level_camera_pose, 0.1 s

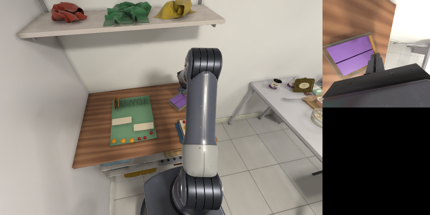R 185 653 685, 25 90 36, 70 -43 58, 3. Base. Head -16 50. Camera 741, 0 77 64, 100 0 0
R546663421525590536570457558003 B500500500 E500500

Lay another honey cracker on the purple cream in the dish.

R546664421525590536570457558006
